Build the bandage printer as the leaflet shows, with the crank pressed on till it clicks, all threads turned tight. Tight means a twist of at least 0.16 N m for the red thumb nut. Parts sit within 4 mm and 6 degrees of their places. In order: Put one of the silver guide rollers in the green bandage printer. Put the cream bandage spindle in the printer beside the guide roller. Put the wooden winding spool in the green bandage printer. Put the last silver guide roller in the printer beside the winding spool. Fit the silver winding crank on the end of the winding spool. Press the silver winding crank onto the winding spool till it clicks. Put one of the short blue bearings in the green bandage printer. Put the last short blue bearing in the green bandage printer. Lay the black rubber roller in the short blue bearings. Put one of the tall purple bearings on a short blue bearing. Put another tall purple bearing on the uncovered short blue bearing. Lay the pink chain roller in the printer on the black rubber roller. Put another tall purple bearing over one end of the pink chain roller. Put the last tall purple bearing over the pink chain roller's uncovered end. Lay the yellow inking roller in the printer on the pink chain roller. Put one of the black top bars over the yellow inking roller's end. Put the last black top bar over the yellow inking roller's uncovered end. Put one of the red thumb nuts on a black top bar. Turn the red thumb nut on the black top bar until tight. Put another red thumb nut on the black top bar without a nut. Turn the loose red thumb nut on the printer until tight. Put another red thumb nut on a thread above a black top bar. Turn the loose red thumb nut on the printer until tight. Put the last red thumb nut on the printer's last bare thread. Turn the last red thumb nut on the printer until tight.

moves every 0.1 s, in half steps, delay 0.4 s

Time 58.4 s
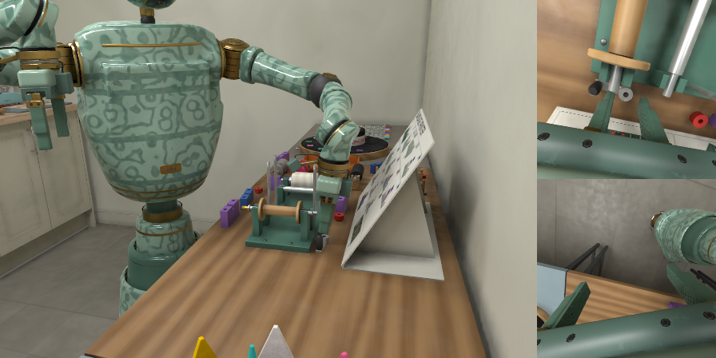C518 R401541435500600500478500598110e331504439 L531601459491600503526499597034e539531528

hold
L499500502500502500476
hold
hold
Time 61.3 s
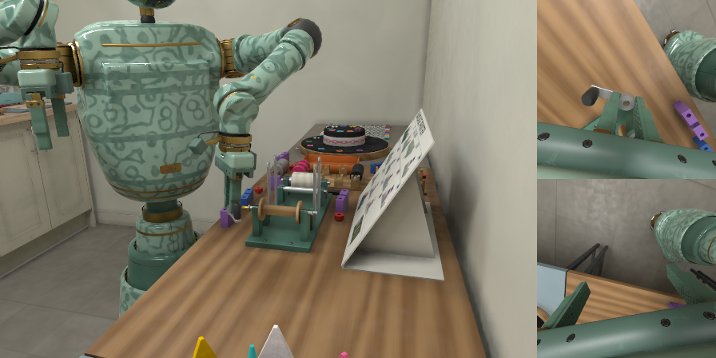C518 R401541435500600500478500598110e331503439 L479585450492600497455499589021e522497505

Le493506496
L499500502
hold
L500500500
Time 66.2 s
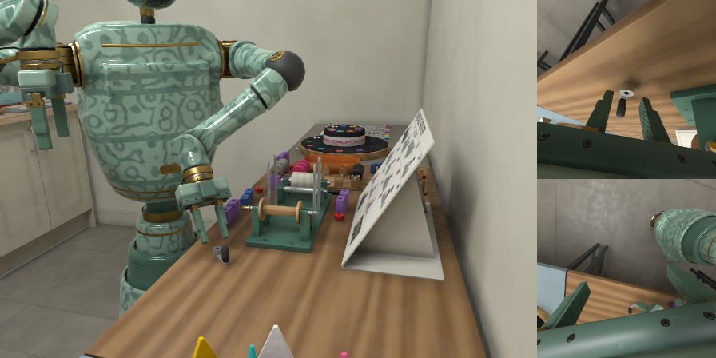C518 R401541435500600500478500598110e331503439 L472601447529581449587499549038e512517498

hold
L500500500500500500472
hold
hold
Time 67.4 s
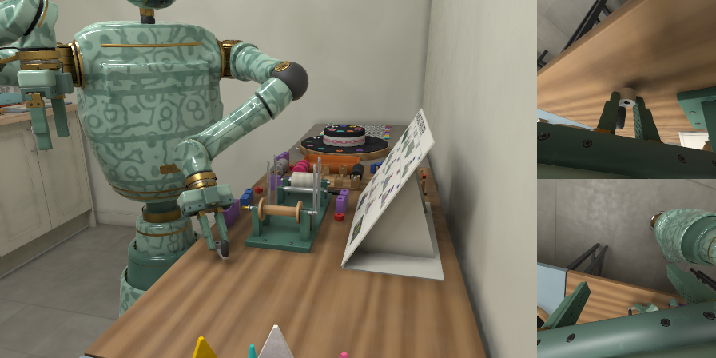C518 R401541435500600500478500598110e331504439 L474603445529581449588499548021e513521500

L472496534529542457500e437476473
L473496533531542458500e448498482
L477494530532542459500e464516490
L485494528534540460500e475528494
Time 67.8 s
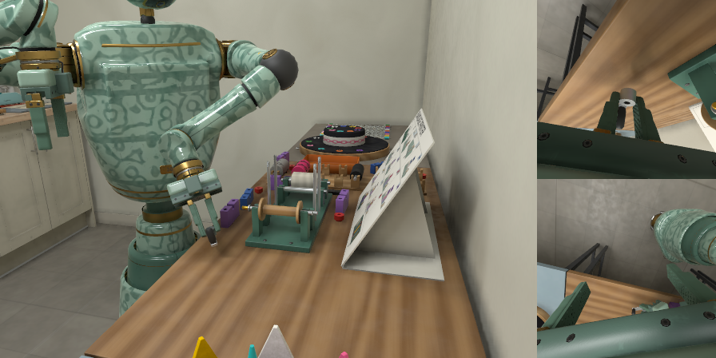C518 R401541435500600500478500598110e331504439 L469596450537580453593470522021e507514496

L491496527536540461500e477524495
L495494523537540462500e482526498
L502494524538540460500e485522498
L507494523540540461500e490526501
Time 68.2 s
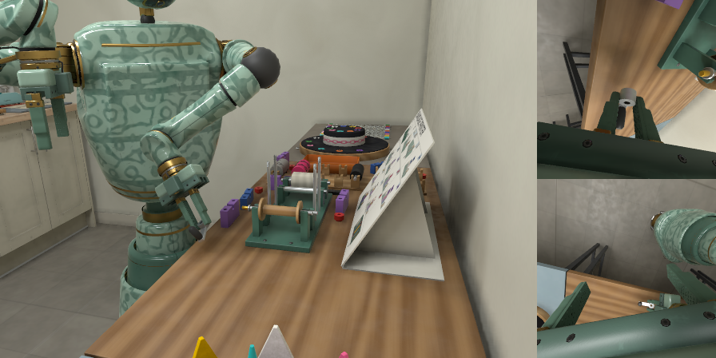C518 R401541435500600500478500598110e331503439 L464596456547578458582444488021e496512492

L512494519541538464500e493518500
L520494517542538465500
L525496517544538466500
L528494515544536466500
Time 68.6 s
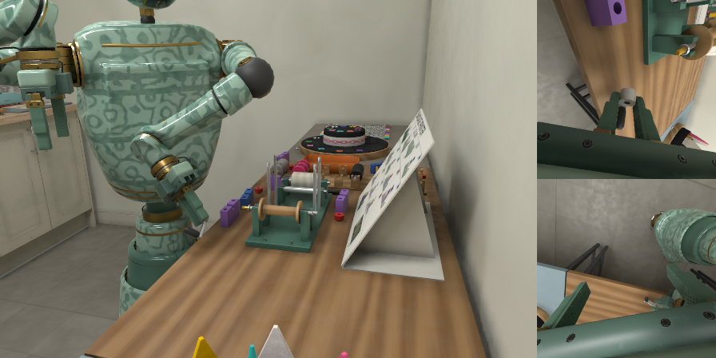C518 R401541435500600500478500598110e331504439 L463594462558573464550433445021e493518491

L533492515547534465500
L538492514549534466500e506502501
L538492514549532469500e511506505
L535494512546528472500e506496501
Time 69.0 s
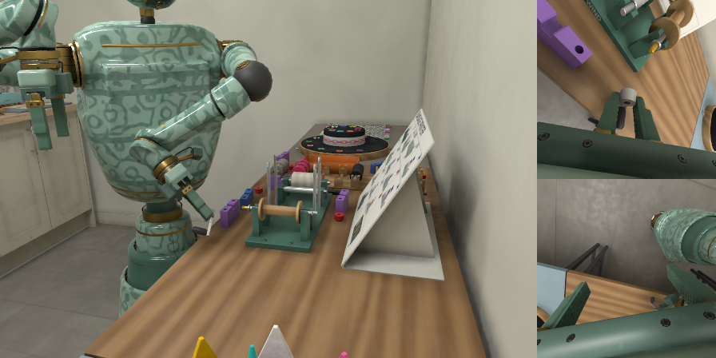C518 R401541435500600500478500598110e331504439 L466593465566568469518445418021e492519491

L527494509538524476500e498492499
L516496508526516485500e498496499
L508498502511506493500
hold
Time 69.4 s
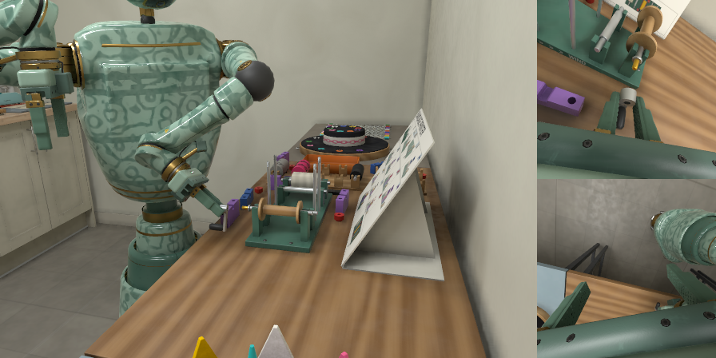C518 R401541435500600500478500598110e331504439 L474592468575561475486478403021e493519491

L500498500500500500500
L499498502
hold
L505498499
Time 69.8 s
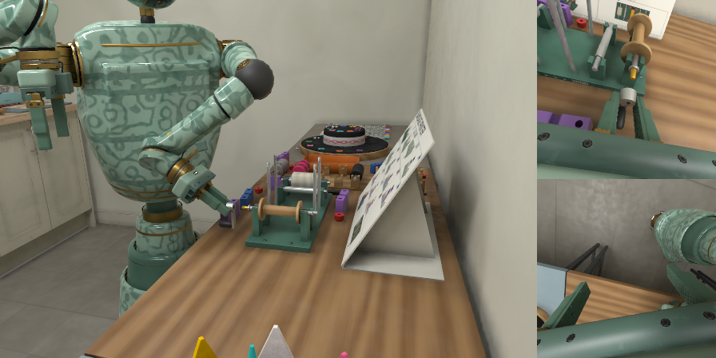C518 R401541435500600500478500598110e331503439 L478591469579557478473500404021e493518491

L513496494497500501500
L519496493496500502500
L519496493496502502500
L516498493
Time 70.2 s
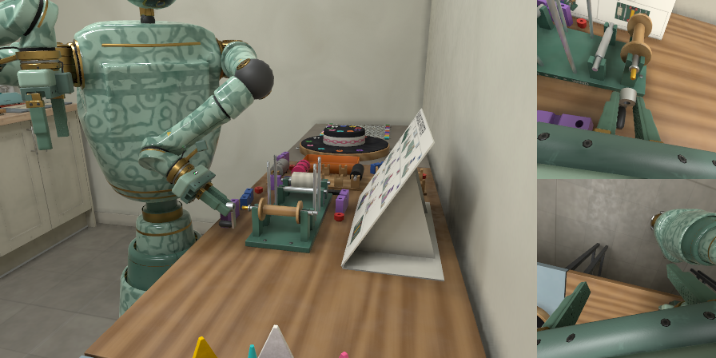C518 R401541435500600500478500598110e331503439 L478591469579557478473500404021e492518491

L512498496498500499500
L511498497
L514498497
L511498497
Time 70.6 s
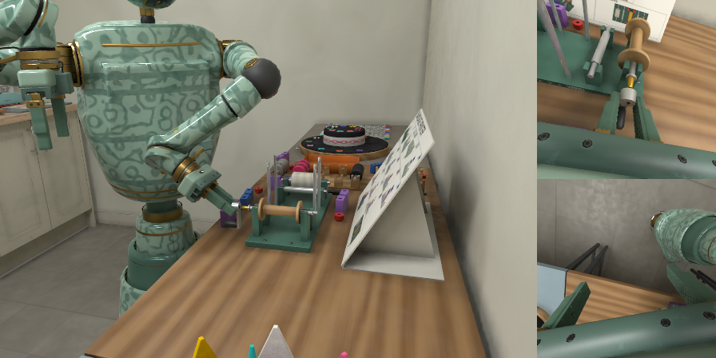C518 R401541435500600500478500598110e331503439 L482591468578557476472498404021e497518492

hold
hold
hold
L508500498
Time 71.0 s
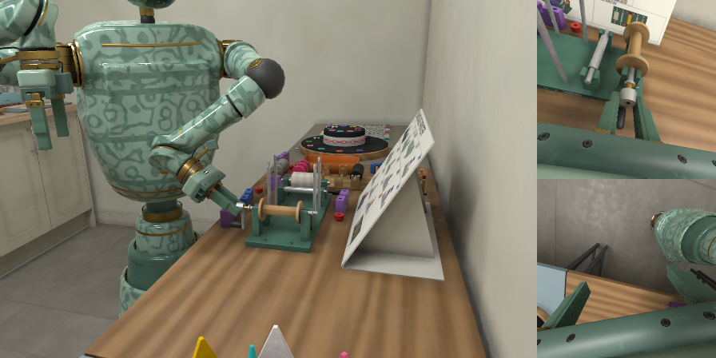C518 R401541435500600500478500598110e331503439 L485591467579557476472498404021e499518493

L516500496
L518500497
L515500498
L518502494
L523502493
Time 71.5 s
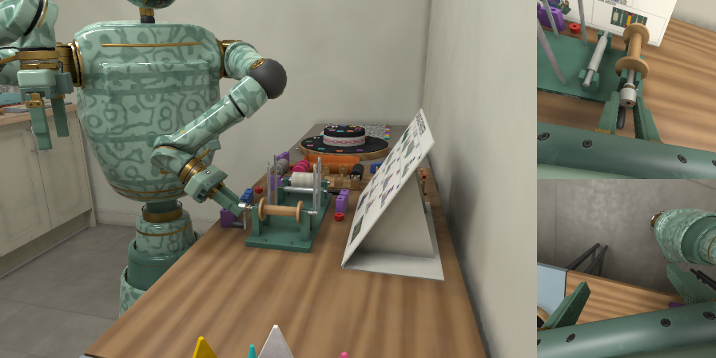C518 R401541435500600500478500598110e331503439 L486591466579557476473498404021e500519493

hold
hold
hold
hold
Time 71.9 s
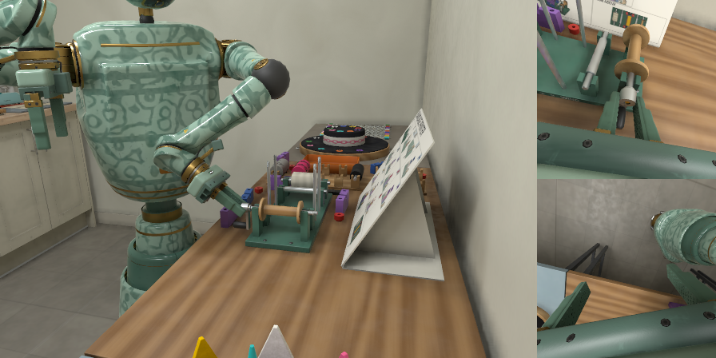C518 R400541435500600500478500598110e330503439 L487591466578558476472498404021e502519494

L514502497
L504500500
L496500502
L490498505
L490498505
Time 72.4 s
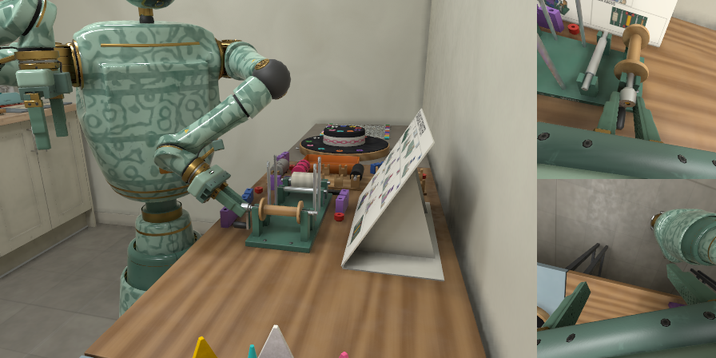C518 R400541435500600500478500598110e330503439 L487591466578558476472498404021e503519495

L493498503
hold
hold
hold
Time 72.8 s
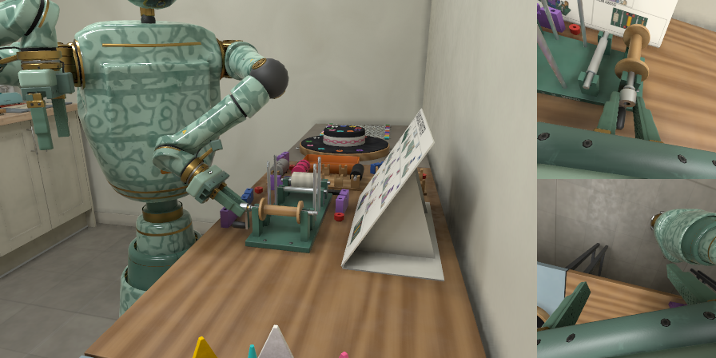C518 R401541435500600500478500597110e331503439 L486591467579557476473498404021e501518494

hold
L503500499499500502500
L508500498
L505498499499502502500
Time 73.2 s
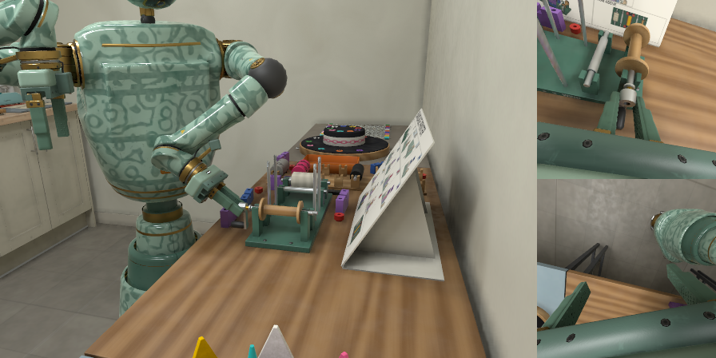C518 R401541435500600500478500597110e331503439 L486591467579557476473498404021e500518493

hold
hold
hold
L502500501500500500510
hold
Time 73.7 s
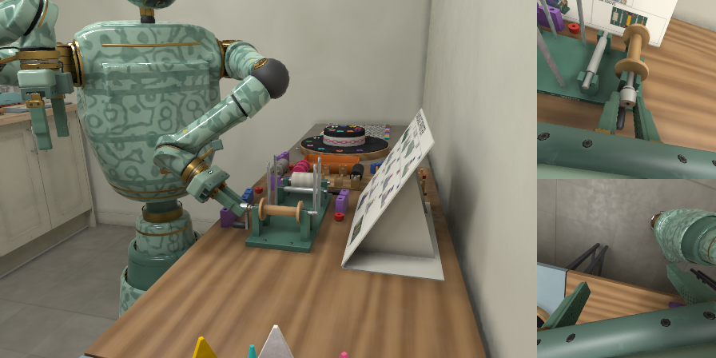C518 R401541435500600500478500598110e331503439 L487591466578558475472497404021e502518494

hold
hold
L493498503501500498500
L485496505502498497500e483500494
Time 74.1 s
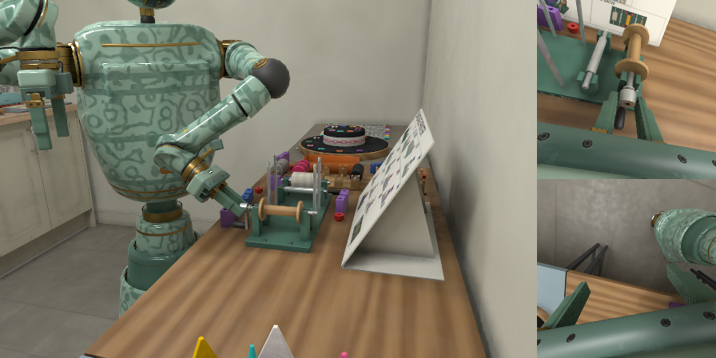C518 R401541435500600500478500598110e331503439 L487591466578558475472497404031e502518494

L479496508502498497500
L478498510504500498500
L483498508
L491498504
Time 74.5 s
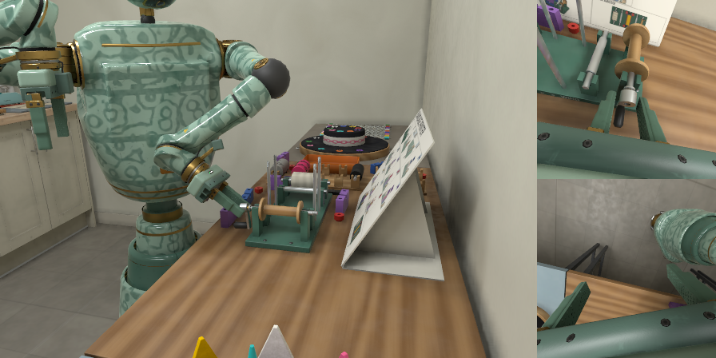C518 R401541435500600500478500598110e331503439 L487591466578558475472497404031e501518494

hold
hold
L502500501501498498482
hold
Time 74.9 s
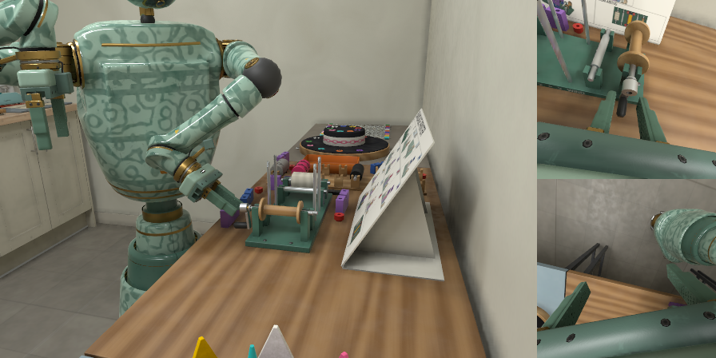C518 R401541435500600500478500598110e331503439 L482590468579557477472500404031e497518492

L499498502500500500500
hold
L500500500
L508500498
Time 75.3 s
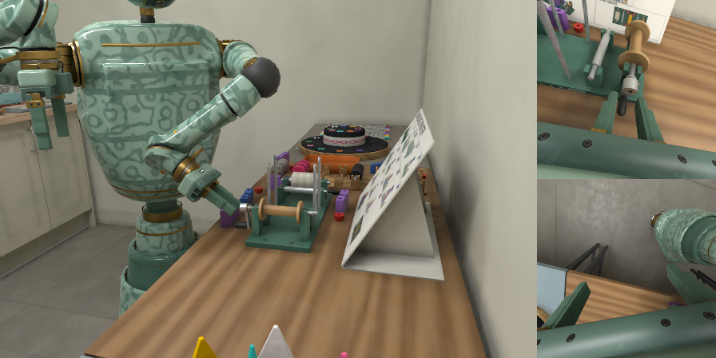C518 R401541435500600500478500598110e331503439 L482590468579556478473500404013e496518492

L516500496
L519500495
L516500496
L523500493
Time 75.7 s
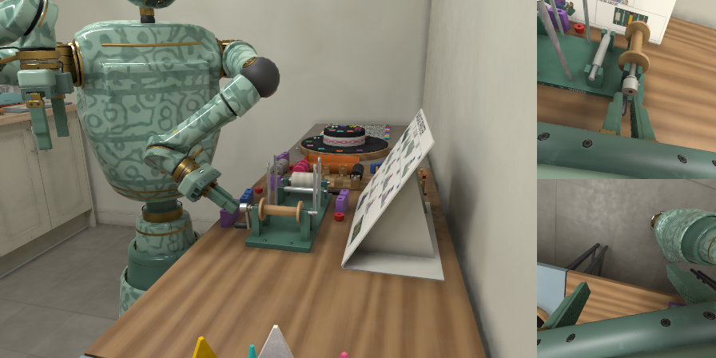C518 R401541435500600500478500598110e331503439 L482590468579556478473500404013e496518492

L529502492
L529502492
hold
hold
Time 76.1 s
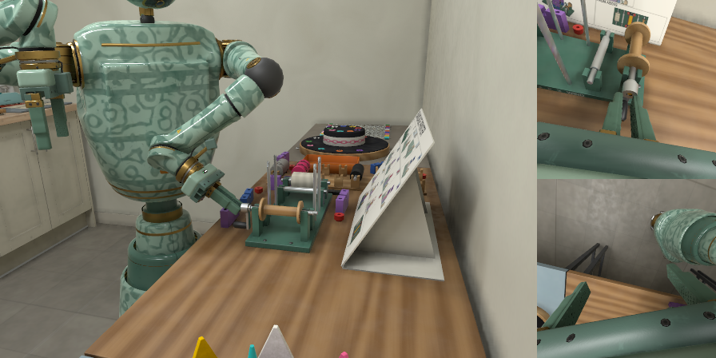C518 R400541435500600500478500598110e330503439 L484590467579557478473500404013e499518493

L515502495
L505500499
L495500501
L488498504
L487498506
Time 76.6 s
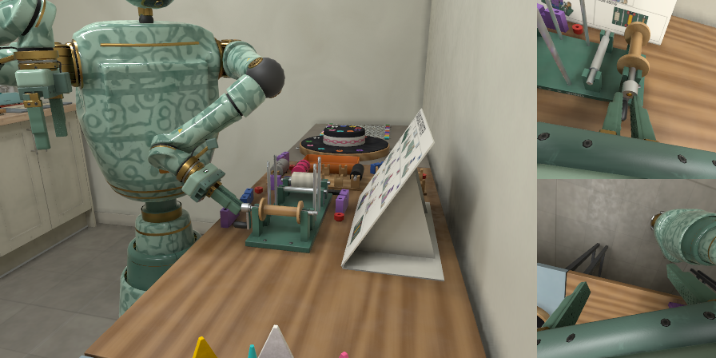C518 R400541435500600500478500598110e330503439 L484590467579558478472500404013e500518493

hold
hold
L500500500
L500500500500500500521
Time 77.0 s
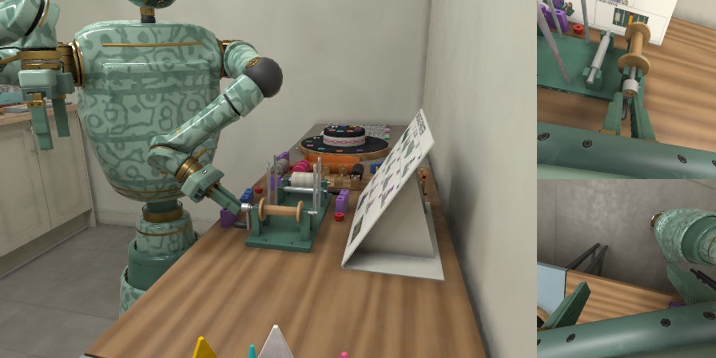C518 R401541435500600500478500597110e331503439 L484590468579557478473500404013e497517492

hold
L499498502
hold
L500500500
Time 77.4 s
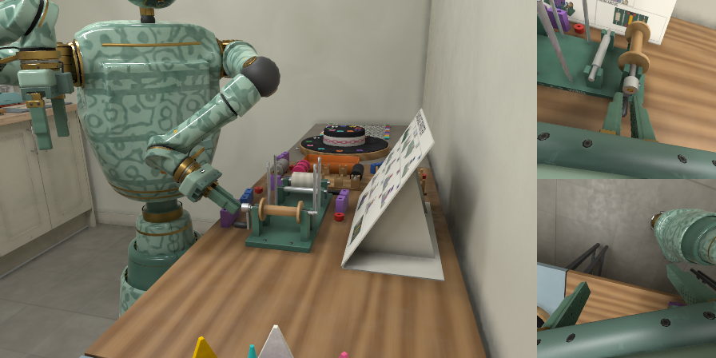C518 R401541435500600500478500598110e331503439 L482590468579556478473500404013e496517492

L509500496
L520500494e524510507
L526500492
L523500493
L514498497
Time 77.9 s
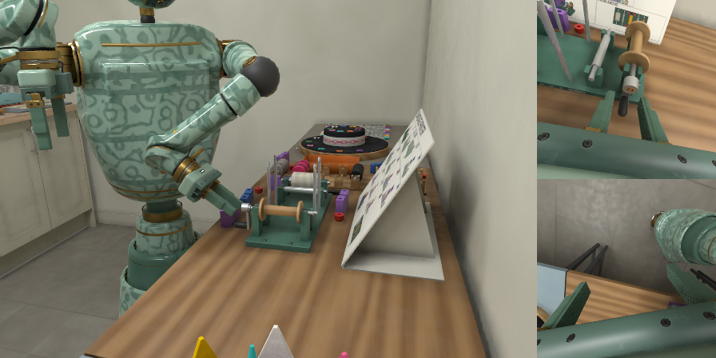C518 R401541435500600500478500598110e331503439 L482590468579556478473500404034e496517492

hold
hold
L500500500
L500500500500500500476
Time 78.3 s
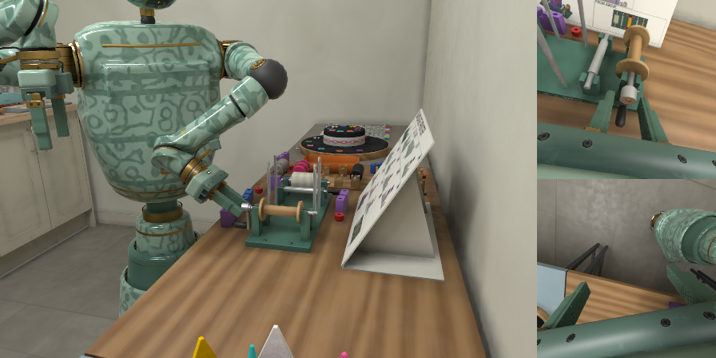C518 R401541435500600500478500598110e331504439 L487590466579557478473500404034e501519494

hold
hold
hold
hold
L493498503
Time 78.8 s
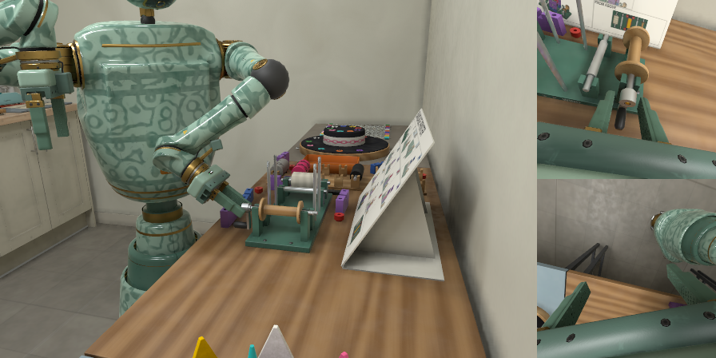C518 R401541435500600500478500598110e331504439 L487590466579556478473500404023e501519494

L488498504
hold
L495498501
hold
hold
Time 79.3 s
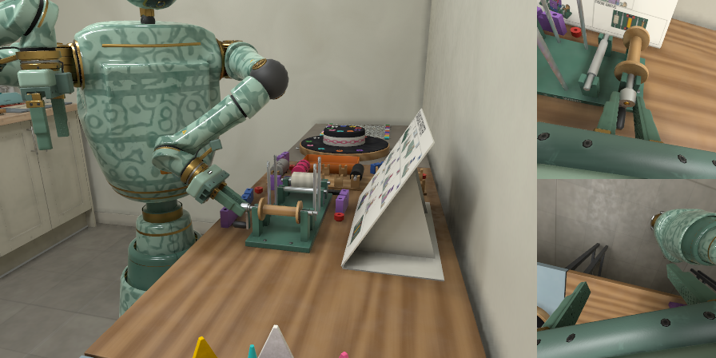C518 R401541435500600500478500598110e331504439 L487590467579557478473500404021e501519494

L499500502497500501500
L503500499495500501500
L504500500
hold
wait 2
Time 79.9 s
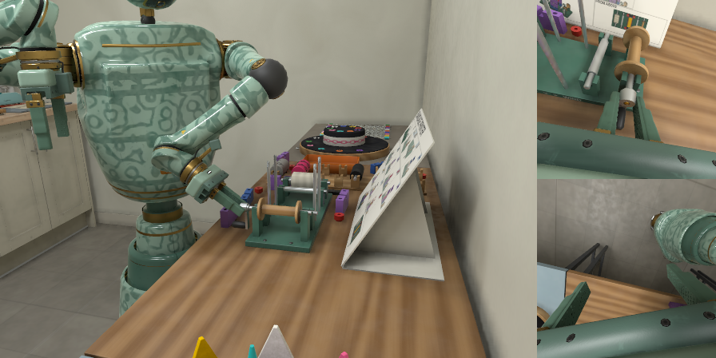C518 R401541435500600500478500598110e331504439 L486590466579557477473499404021e501519493

L500500500500500500510
hold
L500496500
L501478503
L501456503
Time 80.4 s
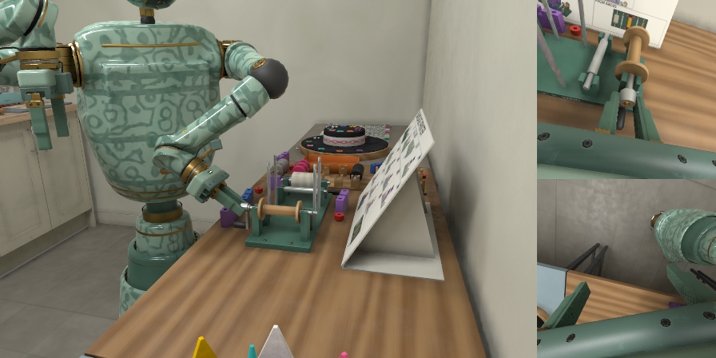C518 R401541435500600500478500598110e331504439 L487590466579557477473498404021e501519494

L500434500
L500422500e506436501
L500416500
L502416501
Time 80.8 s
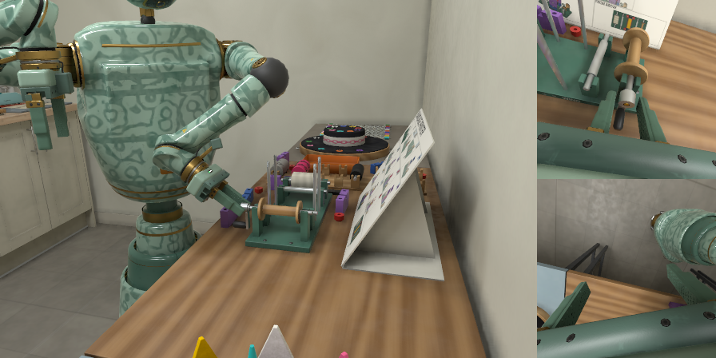C518 R401541435500600500478500598110e331504439 L487589466579557477473498404031e501517494

L500416500500500500500
L500418500
L502430501
L501446503
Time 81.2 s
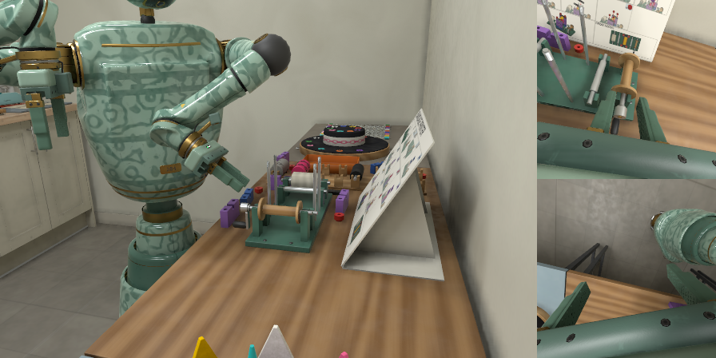C518 R401541435500600500478500598110e331503439 L487573466579557476473498404031e503503494

L500470500
L500488500
hold
hold
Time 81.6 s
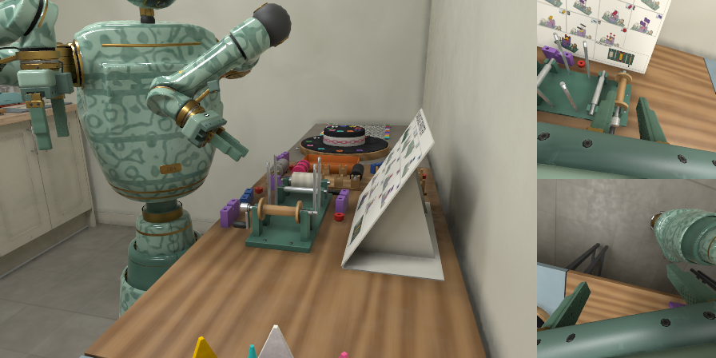C518 R401541435500600500478500598110e331503439 L487556466579557476473497404031e503488497

B500500501
B499502508
B496505520
B492509535
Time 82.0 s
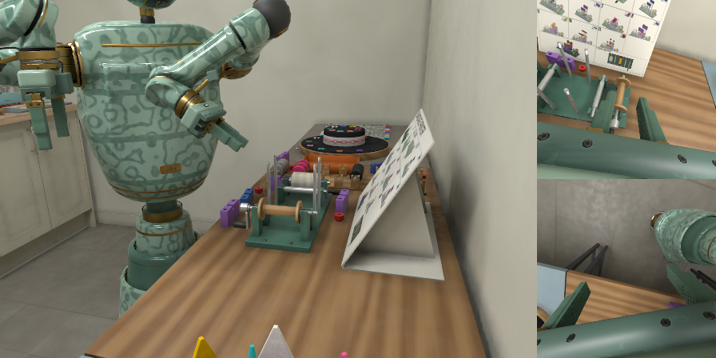C518 R401541435500600500478500598110e331504439 L487552466579557477473497404031e503484498

B488512549
B485514560
B484516568
B483517572
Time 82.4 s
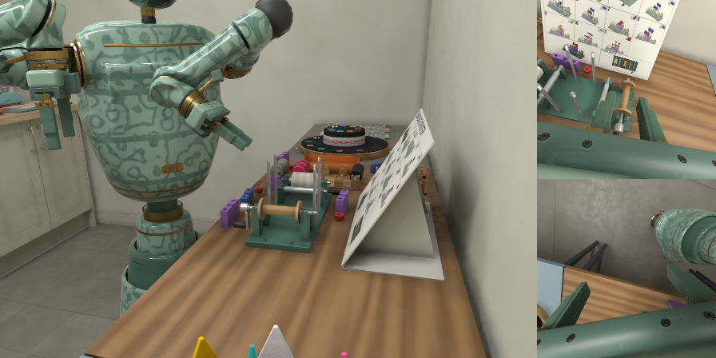C518 R406541435500600500474500597110e334504438 L491552471580557480477498403031e505484501

B482517574
B483517572
B484516567
B486514558
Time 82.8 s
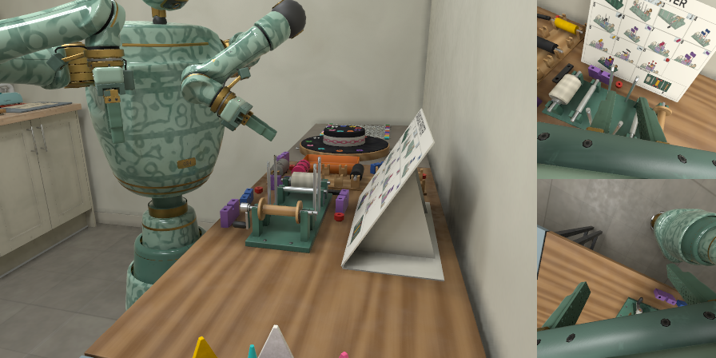C518 R430541445500600500457500590110e357503434 L507552495582557495495498400031e514484526

B489511547
B493508534
B496505519
hold
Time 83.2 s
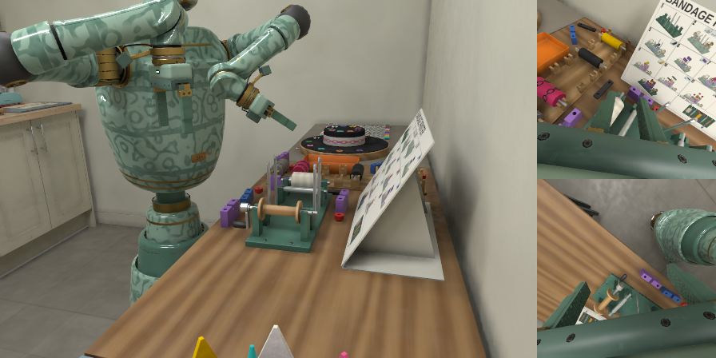C518 R454541461500600500439500579110e385503435 L519552526581557512516497401031e520484558

hold
hold
hold
hold
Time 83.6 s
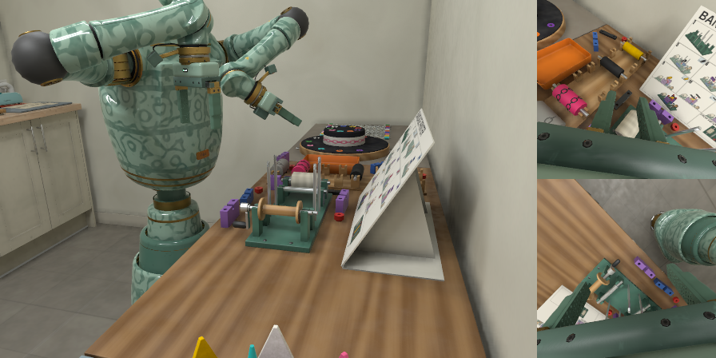C518 R463541469500600500432500574110e399503438 L522552539580557519524497403031e520484574

hold
hold
R486504492500504500500 L484514495501504505540
R474510482500510500500 L466530491502508513540
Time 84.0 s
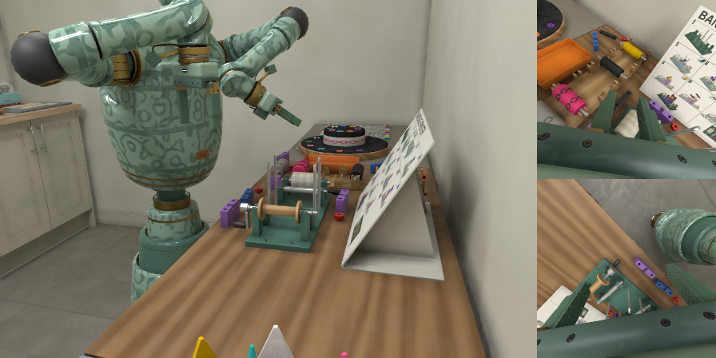C518 R462541469500600500432500574110e399503438 L521552539580557519524497403031e520484574

R458516469500516500500 L445548483501512522540
R447520463500518500500 L429562475500516526540
R452518468500516500500 L421570473501520529540e504584482
R465512476500512500500 L418572473500520531540
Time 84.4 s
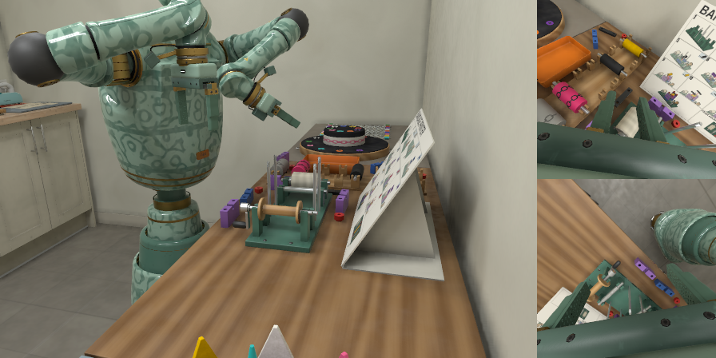C518 R462542468500600500433500574110e398504438 L520553539579558518523498403031e520485574

R483506490499506502500 L420574474500522531540
L420574474498522529531
L421570473497524528500e487606499
L422566474496522526500e484608504
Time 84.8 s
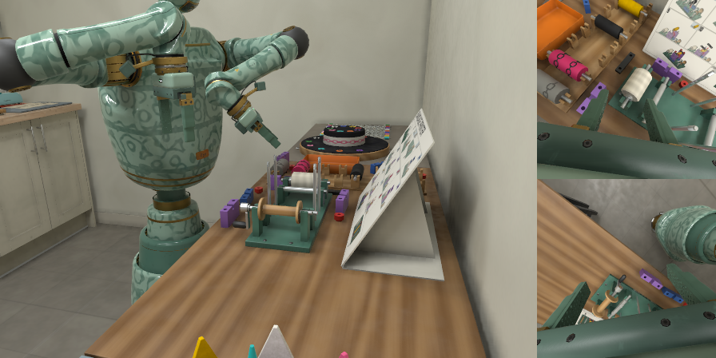C518 R451546460501600500443500582110e385506439 L504568533568573509510503401066e520498569

L437554480496518521500
L456538485496514514500
L479518492498508508500
hold
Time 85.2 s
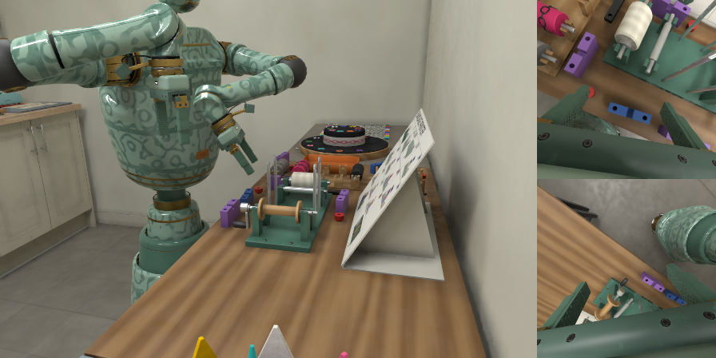C518 R450546459500600500445500583110e382506439 L489582528553585500495503400102e518519567

L499500502
hold
hold
hold
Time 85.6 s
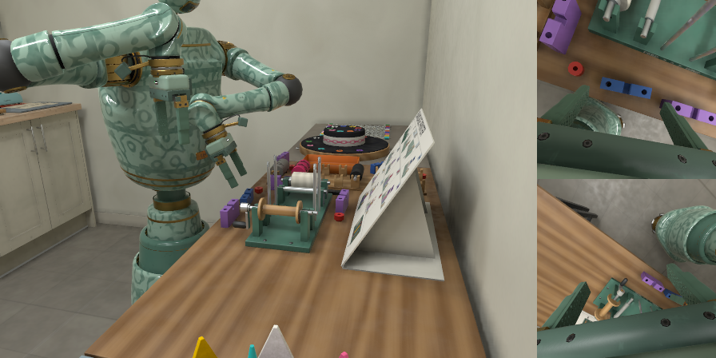C518 R450546460500600500445500583110e382506439 L479591524543590494485501401102e515532568

L505514499
L513530498500502500500
L517540499
L520542498
L517538499
L513528498e497530520
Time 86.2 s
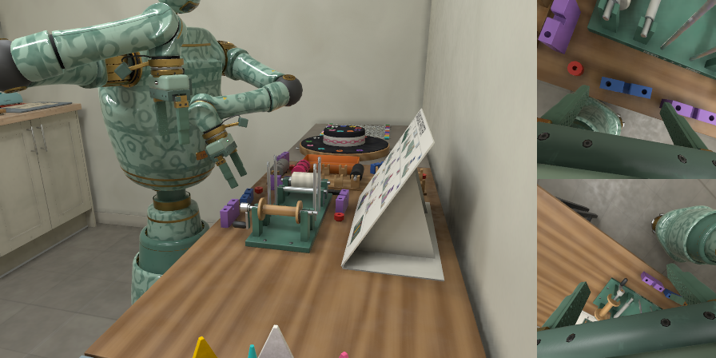C518 R450546460500600500445500583110e382506439 L479591524543590493485500401102e515533569

L505514499
hold
hold
L499498502500500500481
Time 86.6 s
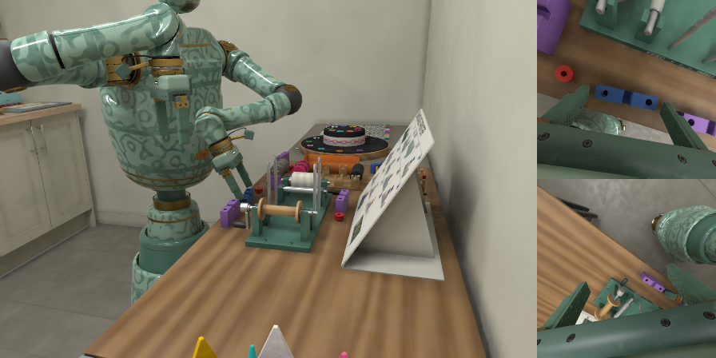C518 R450546460500600500445500583110e382506439 L483600524543590494484501401102e515541573

hold
hold
hold
L500496500
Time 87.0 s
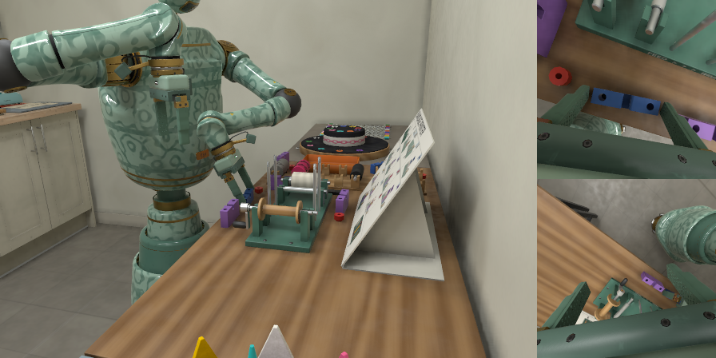C518 R450546460500600500445500583110e382506439 L484602523543590493484501401102e514543575

L500478500500500500492
L500454500
L501428498
L503408495
L506398490500502500500e516418482
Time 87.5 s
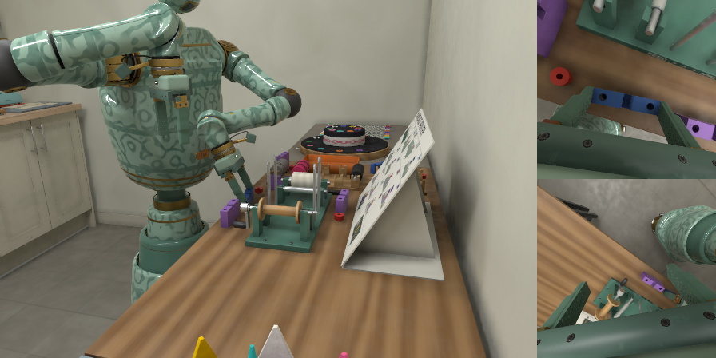C518 R450546460500600500445500583110e382506439 L484602524543590494484501401089e514543574

L512396484e513420487
L520400475500502500500e511424490
L526406465500504500500e507436493
L537420450500508500500
